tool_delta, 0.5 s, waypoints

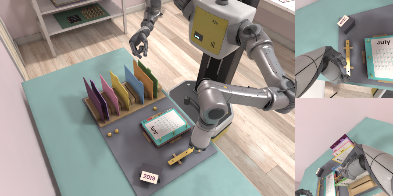R -20 641 842, 29 35 -89, -92 36 -15, 0, tips 17 38 134, 17 62 135, 7 47 80, -11 44 71. L 203 759 471, 24 83 50, 34 -56 76, 32, tips 15 -27 134, 25 -75 135, 7 -75 135, -11 -44 71. Base. Camera 853, 0 75 67, 100 -1 0

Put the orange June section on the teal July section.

R443565437515473453500t500501500i500500500m500500500r500500500 L501500500500500500501t500500500i500500500m500499500r500500500 B500500501
